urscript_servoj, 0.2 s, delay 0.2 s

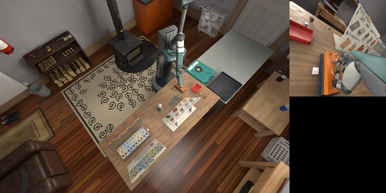R joints 18 26 130 -13 0, 517 -136 53, 1 0 -100, 95 -32 1, 6, tips 12 34 106, 23 65 109, 6 44 69. Torso joints 640. Base. Camera 1134 -807 1551, -41 12 -90, 42 90 -7
servoj([0.3217, 0.4519, 2.2632, -0.2254, 0.0063])
rq_move(240)
set_thumb([0.012, 0.034, 0.106])
set_index([0.023, 0.065, 0.109])
set_middle([0.006, 0.044, 0.069])
set_torso([0.640])
set_base([0.000, 0.000, 0.0000])

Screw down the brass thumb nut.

servoj([0.3207, 0.4551, 2.2630, -0.2282, 0.0074])
rq_move(235)
set_thumb([0.018, 0.030, 0.106])
set_index([0.018, 0.065, 0.108])
set_middle([0.006, 0.044, 0.068])
set_base([0.000, 0.000, -0.0002])
